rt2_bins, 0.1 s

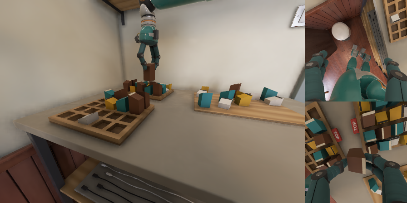R 625 -237 968, 0 0 -100, 42 -91 0, 33, tips 0 -26 145, 12 24 147, -12 25 146. L 299 165 1066, 1 0 -100, 32 -95 0, 126, tips 0 75 145, 12 -74 147, -12 -74 147. Base. Head -26 20. Camera 183 -41 977, 85 -41 -34, -44 -90 0

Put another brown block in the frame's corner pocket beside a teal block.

0 136 137 129 128 128 132 217 128 128 128 128 128 128 128 128 128 128 128 128 128 128 128 0 128 128 128 128 128 128 128 128 128 128 128 128 128 128
